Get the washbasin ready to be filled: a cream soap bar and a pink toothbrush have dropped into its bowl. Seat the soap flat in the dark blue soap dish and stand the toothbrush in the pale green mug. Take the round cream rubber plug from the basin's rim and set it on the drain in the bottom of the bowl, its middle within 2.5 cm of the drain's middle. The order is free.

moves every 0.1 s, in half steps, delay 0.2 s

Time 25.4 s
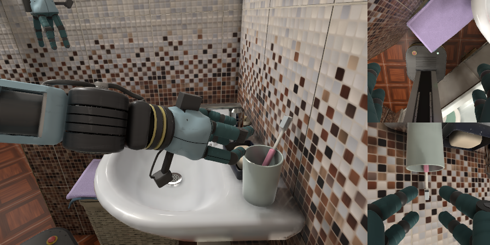C526 R518546337582538543454500589024t519480631i519520631m481520631r481479631e403501293 L394516443500600500570500428112t519566631i519434631m481434631r481566631e323448469

R501478630501516502500
R502484635499516503500
R504488635499514503500
R504490635499514503500
R506494634500512500500
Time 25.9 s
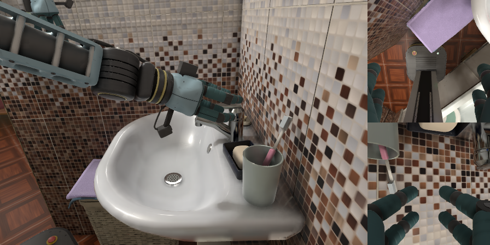C526 R519542362586540533465499594024t519480631i519520631m481520631r481479631e416484303 L394516444500600500570500428112t519566631i519434631m481434631r481566631e323447469

R506496634500512500500
R510500629500514500500
R514506624501516502500e556750568
R517518618502518503500e543742610
R516524628501516502500e535688649
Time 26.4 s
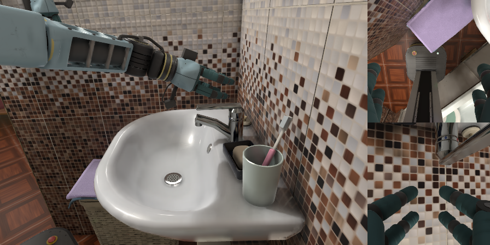C526 R521541391588541524474500597024t519480631i519520631m481520631r481479631e432499313 L394516444500600500570500428112t519566631i519434631m481434631r481566631e323447469

R515534633500516500500
R516544631499516498500
R520560618499516498500
R521574603499518498500
R521588584499516498500
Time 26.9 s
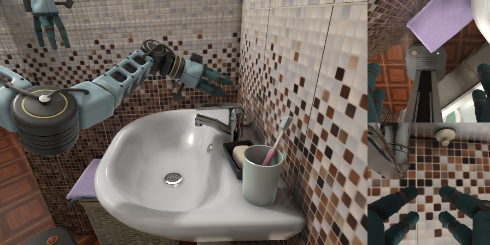C526 R526550415589544512487499599024t519480631i519520631m481520631r481479631e440537340 L394516444500600500570500428112t519566631i519434631m481434631r481566631e323447469

R520594568499516498500
R517586548499512498500
R515568533501510497500
R508540519501506497500
hold
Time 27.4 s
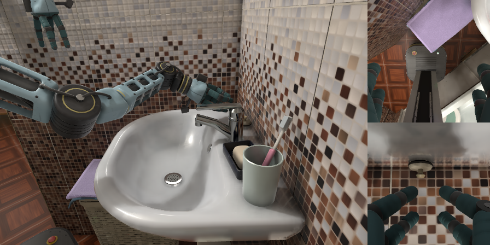C526 R531570430589545501499500600024t519480631i519520631m481520631r481479631e438544365 L395516444500600500570500428112t519566631i519434631m481434631r481566631e323447469

hold
hold
R500494500
hold
R508496495
R522498486
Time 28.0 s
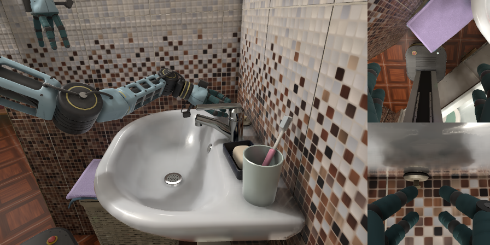C526 R532573432589545499501500600024t519480631i519520631m481520631r481479631e437544371 L394516443500600500570500428112t519566631i519434631m481434631r481566631e323447469

R538500473
R546502465
R551504469
R549510480
R541514490
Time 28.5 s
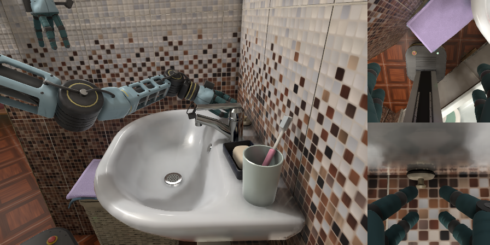C526 R538574428590544499501500600024t519480631i519520631m481520631r481479631e438543371 L394516443500600500570500428112t519566631i519434631m481434631r481566631e323447469

R529512498
R517506501
hold
hold
hold
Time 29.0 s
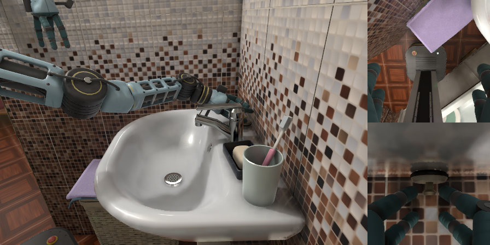C526 R547576426590544499501500600024t519480631i519520631m481520631r481479631e439538378 L394516444500600500570500428112t519566631i519434631m481434631r481566631e323447469

R497498499
hold
hold
Rt500504500i500496500m500496500r500505500
hold
Rt500504500m500496500
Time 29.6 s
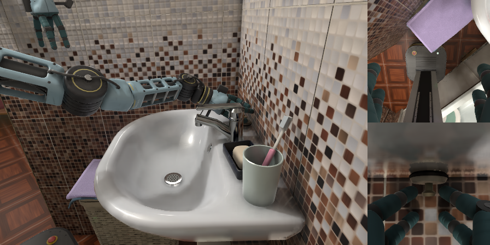C526 R547577426590544499501500600024t519480631i519520631m481520631r481479631e439537379 L394516443500600500570500428112t519566631i519434631m481434631r481566631e323447469

Rt500504500i500496500m500496500r500505500
Rt500504500i500496500m500496500r500505500
Rt500502500i500499500m500496500r500505500
Rt500499500i500501500m500496500r500505500
Rm500496500r500505500
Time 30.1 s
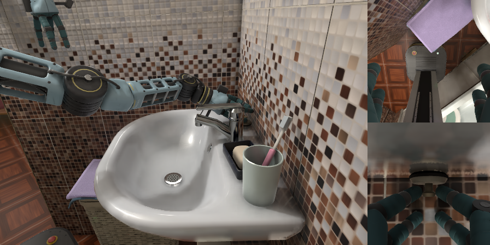C526 R547577426590544499501500600015t519485631i519516631m481515631r481485631e439537379 L394516443500600500570500428112t519566631i519434631m481434631r481566631e323447469

Rm500496500r500505500
Rm500496500r500505500
Rm500496500r500505500
Rm500496500r500504500
Rm500498500r500501500
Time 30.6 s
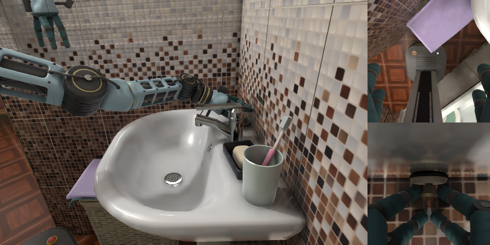C526 R547577426590544499501500600017t519484631i519517631m481509631r481492631e439537379 L394516443500600500570500428112t519566631i519434631m481434631r481566631e323447469

Rt500504499i500494498m500495498r500505497
Rt500507497i500489496m500491495r500510495
Rt500509497i500486495m500488494r500513494
R494494499r500512494
R482480498500496500500
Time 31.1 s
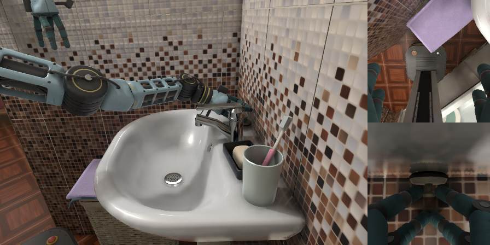C526 R547577426590544499501500600012t519486630i519515630m481506630r481495630e439537379 L395516444500600500570500428112t519566631i519434631m481434631r481566631e323447469

R463464498499490503500
R432456501498480504500i500489496
R405458504497470507500
R382474505495464508500
R369490504495462508500e489512381
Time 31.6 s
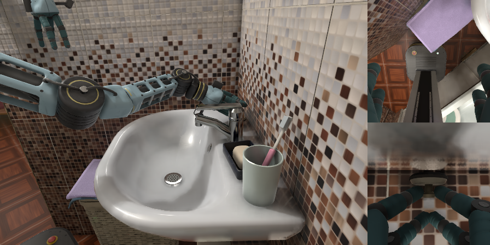C526 R540572426589546505494500600011t519487630i519514630m481506630r481495630e439541369 L395516443500600500570500428112t519566631i519434631m481434631r481566631e323447469

R366508496495460508500
R366522489495460508500
R372534476494458509500
R379544464494458509500
R388554449494458509500
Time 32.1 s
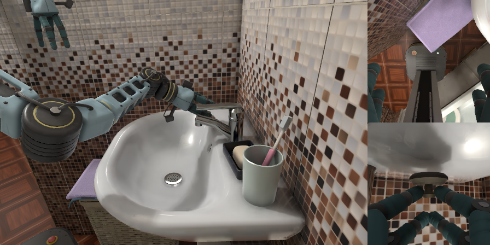C526 R514572426582551527467502594011t519487630i519514630m481506630r481495630e437544344 L394516443500600500570500428112t519566631i519434631m481434631r481566631e323447469

R399560437495456510500
R415566424495454510500
R430570417495454510500
R447576415495452510500
R463576417495452510500
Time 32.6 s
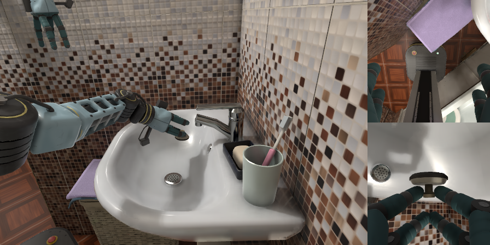C526 R492586413565557550437503578011t519487630i519514630m481506630r481495630e432528317 L394516443500600500570500428112t519566631i519434631m481434631r481566631e323447469

R476574430493454512500
R486568445492460510500
R492558465495470508500
R494546480498480504500
R495540489
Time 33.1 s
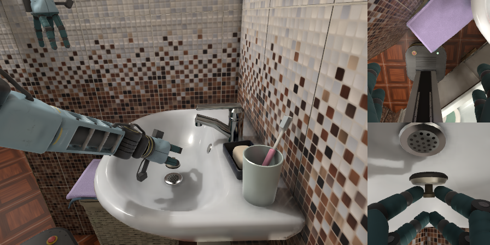C526 R486601400543563565416500555011t519487630i519514630m481506630r481495630e432518313 L395516443500600500570500428112t519566631i519434631m481434631r481566631e323447469

R494532494
R495520496
R496510498
hold
hold
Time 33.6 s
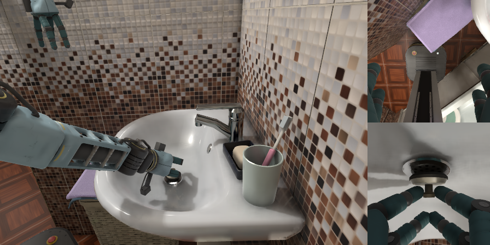C526 R486607399539563567414500551011t519487630i519514630m481506630r481495630e431523314 L394516443500600500570500428112t519566631i519434631m481434631r481566631e323447469

hold
Rt500505498i500491497m500491496r500509496
Rt500502500i500497499m500497499r500503499
Rt500499500i500501500m500501500r500499500
Rt500497500i500503500m500503500r500497500
Rt500495500i500505500m500505500r500495500
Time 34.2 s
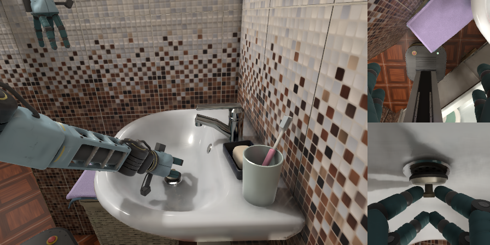C526 R486608398539564566414500551012t519486630i519515631m481507630r481495631e431523314 L394516443500600500570500428112t519566631i519434631m481434631r481566631e323447469

Rt500482500i500518500m500521500r500478500
Rt500481500i500518500m500524500r500474500
Rt500487500i500513500m500520500
hold
hold
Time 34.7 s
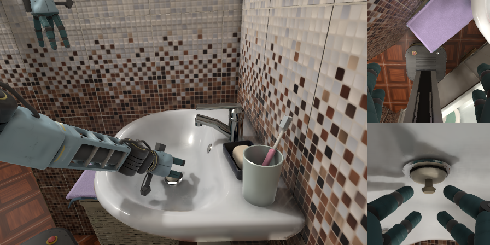C526 R486608398539564566414500551042t519471631i519529631m481523631r481478631e431523314 L394516443500600500570500428112t519566631i519434631m481434631r481566631e323447469

Rr500498500
hold
R496494498m500501500
R496474493
R492456488
R492450491
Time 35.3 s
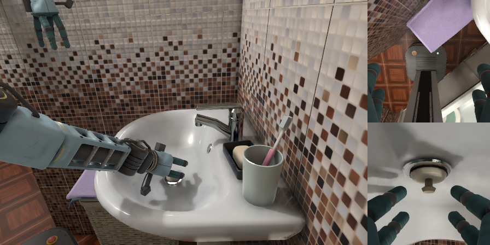C526 R486607398539564566414500551051t519466631i519534631m481533631r481466631e431523314 L394516443500600500570500428112t519566631i519434631m481434631r481566631e323447469

R490458495
R493466497
R493472500500500500500
R491474504
R489474505
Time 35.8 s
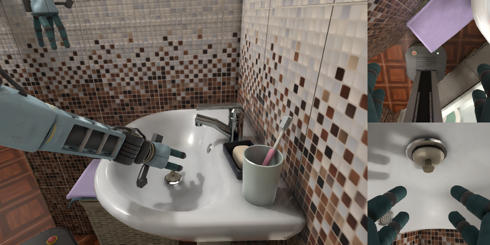C526 R485599397540564566414500552051t519466631i519534631m481534631r481466631e431515312 L394516443500600500570500428112t519566631i519434631m481434631r481566631e323447469

R493472500
R493470497e476510477 Le502500499
R492454503e465520468
R480426513e447534456
R469402522e443534456
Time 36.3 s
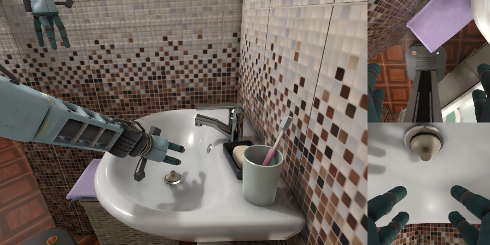C526 R484594397540564566415500552051t519466631i519534631m481534631r481466631e431511311 L394516444500600500570500428112t519566631i519434631m481434631r481566631e323446469

R468404521e450534468
R478426517e464534481
R488458510
R493482504 L498500501
hold
